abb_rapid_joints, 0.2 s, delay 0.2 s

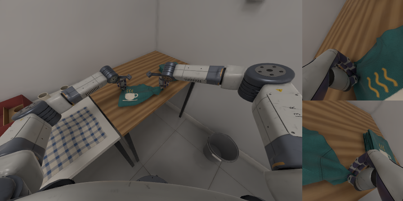R joints 93 19 -106 80 59 -57 70, 675 -29 51, 3 1 -100, 99 11 3, 0, tips 17 42 122, 21 58 125, 4 56 125, -13 52 122, -28 54 109. L joints 62 42 -64 85 45 -64 43, 683 245 17, 3 -1 -100, -100 0 -3, 2, tips 16 -41 122, 20 -57 125, 4 -59 125, -13 -54 122, -28 -56 109. Torso joints 625. Base. Head 4 48. Camera 128 5 515, 67 5 -74, 7 -100 0
T_ROB_R: MoveAbsJ [93.4,18.8,-106.1,80.5,58.8,-56.8,69.7], vmax, fine, tool0;
T_ROB_R: g_MoveTo 0.0;
T_ROB_R: Set_thumb [16.6,42.4,122.1];
T_ROB_R: Set_index [21.1,57.6,125.1];
T_ROB_R: Set_middle [3.7,56.1,124.7];
T_ROB_R: Set_ring [-12.6,51.9,121.5];
T_ROB_R: Set_little [-27.7,54.3,109.0];
T_ROB_L: MoveAbsJ [62.5,42.2,-64.2,84.9,44.5,-63.9,42.6], vmax, fine, tool0;
T_ROB_L: g_MoveTo 2.0;
T_ROB_L: Set_thumb [16.0,-40.8,122.0];
T_ROB_L: Set_index [20.5,-56.7,124.7];
T_ROB_L: Set_middle [3.8,-58.9,124.7];
T_ROB_L: Set_ring [-12.6,-54.4,122.0];
T_ROB_L: Set_little [-27.6,-56.3,109.4];
Set_torso [624.8];
Set_base [0.0,0.0,0.0];
Set_head [4.0,48.1];

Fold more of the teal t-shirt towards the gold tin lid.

T_ROB_R: MoveAbsJ [93.9,19.3,-106.0,82.0,58.4,-57.4,70.6], vmax, fine, tool0;
T_ROB_R: Set_thumb [17.1,54.9,117.1];
T_ROB_R: Set_index [20.1,47.6,121.1];
T_ROB_R: Set_middle [4.7,52.1,122.7];
T_ROB_R: Set_ring [-12.6,51.8,121.5];
T_ROB_L: MoveAbsJ [64.2,43.5,-64.8,87.4,45.4,-65.8,43.4], vmax, fine, tool0;
T_ROB_L: g_MoveTo 0.0;
T_ROB_L: Set_thumb [17.2,-54.4,117.3];
T_ROB_L: Set_index [20.4,-47.8,121.7];
T_ROB_L: Set_middle [4.3,-53.7,123.2];
T_ROB_L: Set_ring [-12.5,-53.4,121.9];
T_ROB_L: Set_little [-27.2,-54.8,109.4];
